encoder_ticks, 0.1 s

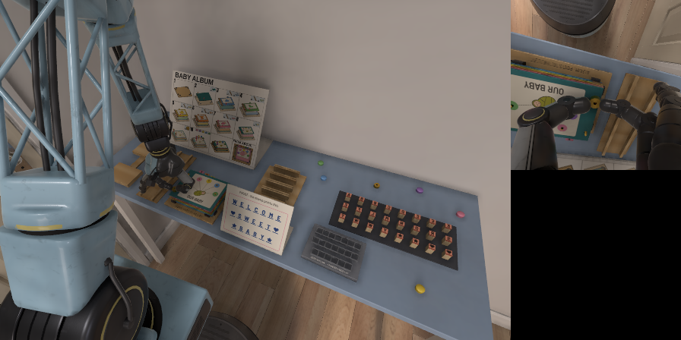R joints -10 32 16 132 -22 17 -50, 483 205 848, -1 4 -100, -9 99 4, 13, tips 0 -20 157, 30 105 171, 0 16 159, -30 106 171. Torso joints 506. Base. Camera 51 -281 1540, 63 26 -73, 34 -94 -4
1931,2410,2234,3555,1793,2246,1482,13,0,-20,157,30,105,171,0,16,159,-30,106,171,506,0,0,2048

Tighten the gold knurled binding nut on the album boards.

1846,2400,2146,3560,1909,2228,1706,0,0,-18,156,30,105,172,0,13,158,-30,105,172,506,0,0,2048
